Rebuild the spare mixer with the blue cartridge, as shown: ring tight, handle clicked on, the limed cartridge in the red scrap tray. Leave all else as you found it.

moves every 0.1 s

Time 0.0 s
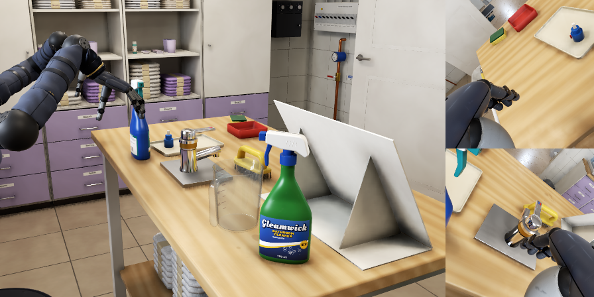C517 R427575580500600500595500532096t515488623i521606624m504606625r487607622l472604602e386566504 L378578688500600500405500468096t515512623i521394624m504394625r487393622l472396602e306559739

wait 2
Li501500500r500511501l500502501
Li502500500m501500500r500542494l502524507
Lm502500500r502564467l506554496
Li502500500r503553448l507562468
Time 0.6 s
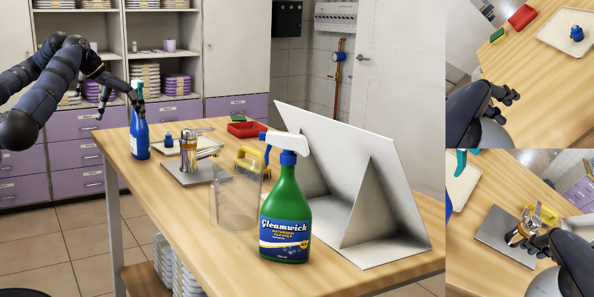C517 R427575580500600500595500532096t515488623i521606624m504606625r487607622l472604602e386566504 L378578688500600500405500468096t515512623i523395624m505394625r488435615l474421609e306559739

Lr502525453l504539454
Lr501504475l502513465
Ll501500485
Lr500499497l501500497
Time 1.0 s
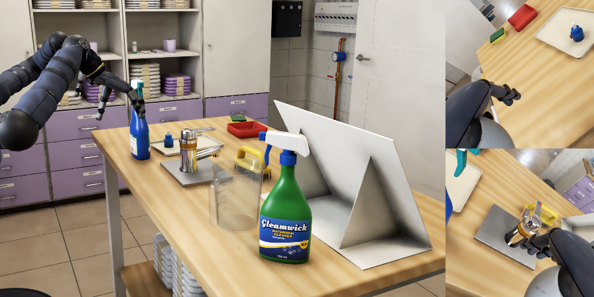C517 R427575580500600500595500532096t515488623i521606624m504606625r487607622l472604602e386566504 L378578688500600500405500468096t515512623i524395624m506394625r490460568l479461564e306559739

Lr500500498l501500498
Ri501500500r500489501l500498501 Lr500500499l500500498
Ri502500500m501500500r500458494l502476507
Rm502500500r502436467l506446496 Ll500500498
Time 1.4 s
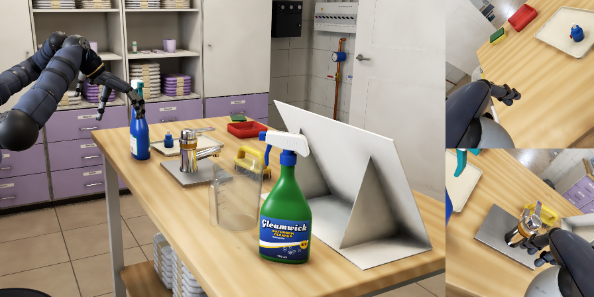C517 R427575580500600500595500532096t515488623i522605624m504606625r487579621l473591608e386566504 L378578688500600500405500468096t515512623i524395624m506394625r490460566l479461561e306559739

Rm502500500r503448447l507438468
Ri501500500r502476454l504461454
Rr501496475l502487462 Ll500500499
Rr500500493l500501483
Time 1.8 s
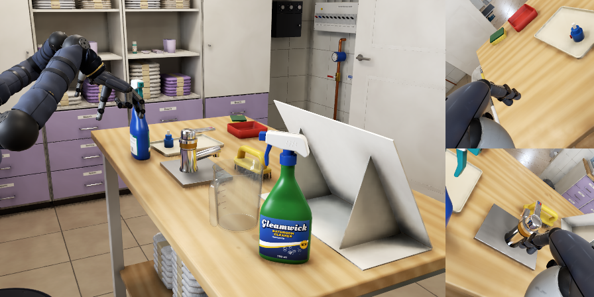C517 R427575580500600500595500532096t515488623i524605624m506606625r490540569l478539563e386566504 L378578688500600500405500468096t515512623i524395624m506394625r490460566l479461560e306559739

hold
R500498500r500500498 L500498500
R500493500l501500499e500493500 L500493500e500493500
R500487500e500486500 L500487500e500486500
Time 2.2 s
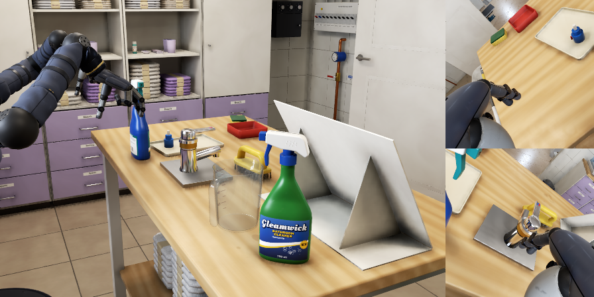C517 R428573580500600500595500532096t515488623i524605624m506606625r490540566l479539560e386565505 L378576688500600500405500468096t515512623i524395624m506394625r490460566l478461560e307558739

R499481500e500481500 L499481500e500481500
R499476500e500478501 L499476500e500478500
R500474500e501477501 L500474500e501477499
R500476500e501478501 L500476500e501478499
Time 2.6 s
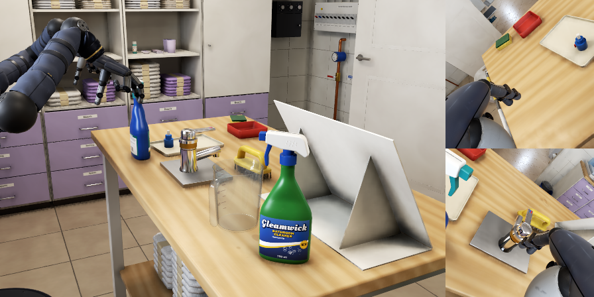C517 R427563580500600500595500532096t515488623i524605624m506606625r490540566l479539560e386556505 L378567688500600500405500468096t515512623i524395624m506394625r490460566l478461560e307549739

R500479500e500479500 L500479500e500479500
R500480500e500479500 L500480500e500479500
R500478499e500479500 L500478500e500479500
R500480499e500480500 L500480500e500480500
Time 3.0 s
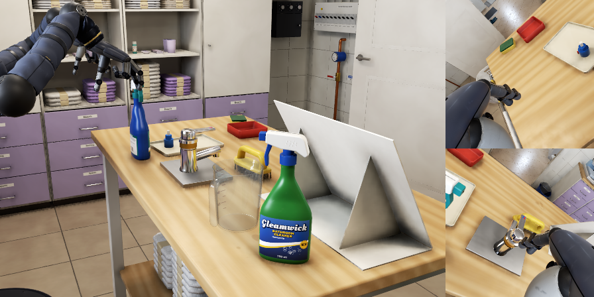C517 R428553580500600500595500532096t515488623i524605624m506606625r490540566l479539560e386547505 L378556688500600500405500468096t515512623i524395624m506394625r490460566l478461560e307539739

R500480500e500479500 L500480499e500480500
R500480500e500480500 L500481500e500480500
R499480500e500480500 L500480500e500480500
R499480500e500480500 L500480500e500480500
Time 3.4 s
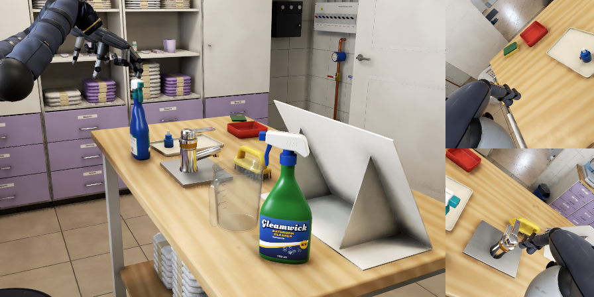C517 R427544580500600500595500532096t515488623i524605624m506606625r490540566l479539560e386538505 L378548688500600500405500468096t515512623i524395624m506394625r490460566l478461560e307531739

R500480500e500480500 L500480500e500480500
R500482500e500481499 L500482500e499481501
R500488500e499483498 L500487500e499483501
R500494500e498490497
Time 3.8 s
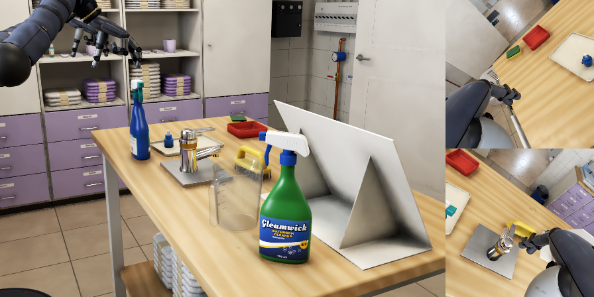C517 R427537580500600500595500532096t515488623i524605624m506606625r490540566l479539560e386529505 L378541688500600500405500468096t515512623i524395624m506394625r490460566l478461560e307522739

Re500498500 L499499500
hold
hold
hold
hold
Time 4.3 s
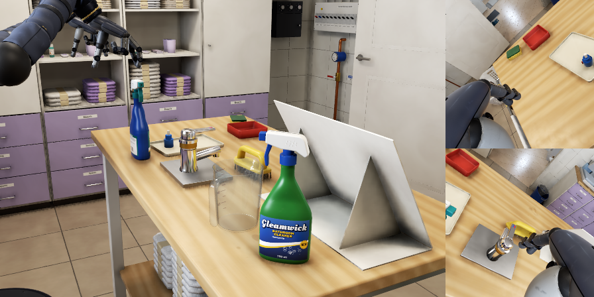C517 R428537580500600500595500532096t515488623i524605624m506606625r490540566l479539560e386529504 L378541688500600500405500468096t515512623i524395624m506394625r490460566l478461560e306522739

B505500495
B515500485
B529499471
L506502500 B541498458
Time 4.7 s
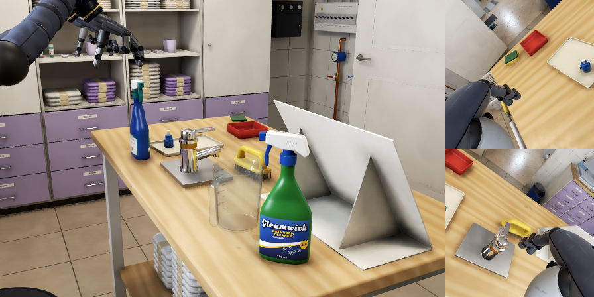C517 R431536576501600500596499528096t515488623i524605624m506606625r490540566l479539560e387529502 L386540686501600500404501472096t515512623i524395624m506394625r490460566l478461560e318522740

R507503498 L508502499 B551498449
B558497443
B561497439
B561497439
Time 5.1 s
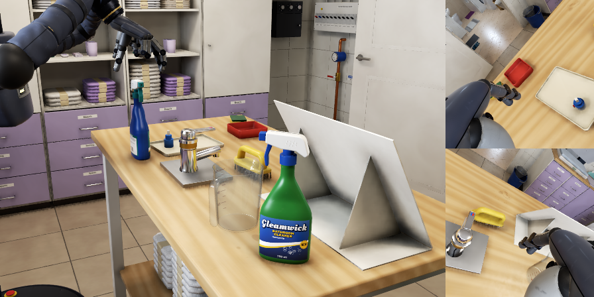C517 R449537557500600500599500511096t515488623i524605624m506606625r490540566l479539560e392529492 L424541674500600500401500489096t515512623i524395624m506394625r490460566l478461560e365522738

B557497443
L499499499 B551497449
B541498459
B529499472
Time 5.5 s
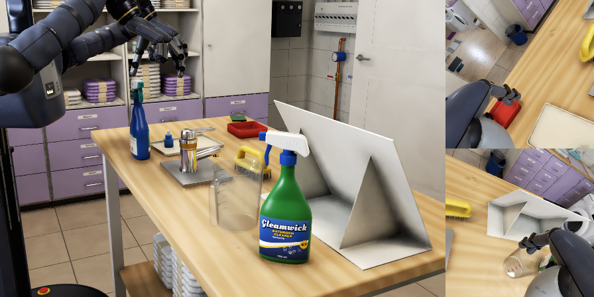C517 R463538538500600500600500496096t515488623i524605624m506606625r490540566l479539560e395529483 L457541656499600500400499504096t515512623i524395624m506394625r490460566l478461560e408522730

R495498502 L495498502 B516499485
R495497504
L495498503
hold
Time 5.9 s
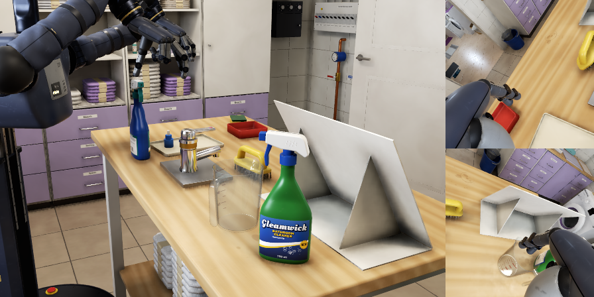C517 R464537535500600500600500493096t515488623i524605624m506606625r490540566l479539560e396529481 L460541654500600500400500507096t515512623i524395624m506394625r490460566l478461560e414522728

hold
hold
hold
hold
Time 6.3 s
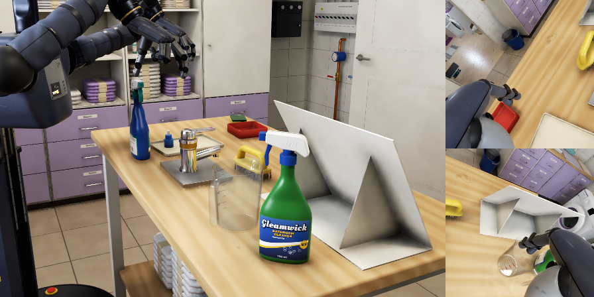C517 R464538535500600500600500493096t515488623i524605624m506606625r490540566l479539560e396529481 L461541653500600500400500507096t515512623i524395624m506394625r490460566l478461560e414522728

hold
hold
hold
R503505508500501500500t500508501i500489501m500492500
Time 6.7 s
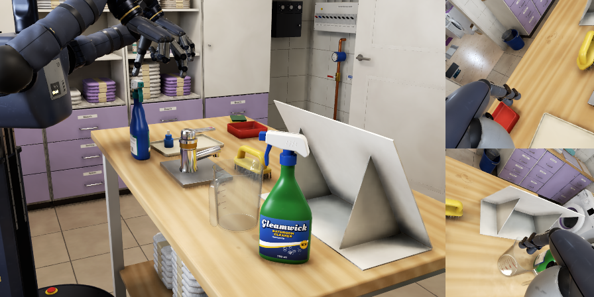C517 R464537535500600500600500493096t515488623i524605624m506606625r490540566l479539560e396529481 L460541654500600500400500507096t515512623i524395624m506394625r490460566l478461560e414522728

R504511518500503500500t500512501i500485501m500488500
R507518531500510500500t500512501i500486500m500488500
R510522540500518500500t500512500i500491500m500488500
R511525545500524500500t500506500m500495500e539488532
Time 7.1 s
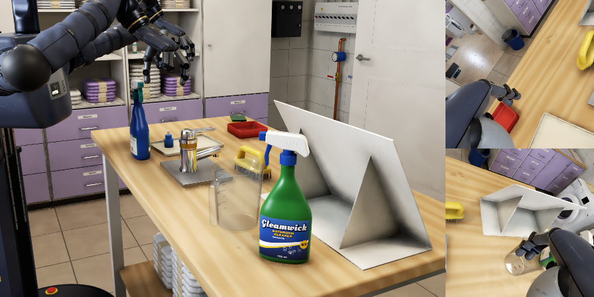C517 R467544547500600500598500478075t515501624i524589625m506593625r490540566l479539560e406529488 L460541653500600500400500507096t515512623i524395624m506394625r490460566l478461560e414522728

R511526547500527500500t500506500m500495500e538477539
R511526546500529500500t500505500i500498500e536470546
R511526545500529500500t501516500i500493500m500492500r500501498l500500498e533469552
R510525543500528500500t500504500i500498500m500498500r500501500l500500499e528470556
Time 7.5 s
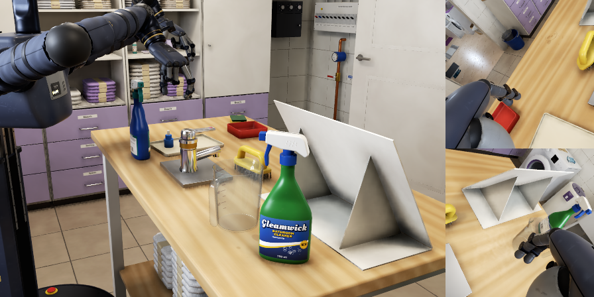C517 R471556567499600500580501440061t515510624i524585626m506587625r490540566l479539560e422517508 L460541653500600500400500507096t515512623i524395624m506394625r490460566l478461560e414522728

R510524541500526499500t500497500i500502500e523474558
R509523536500524499500i500504500r500500501l500500501e518481555
R507522531500521500500e514489549
R505522525501515500500e512500538
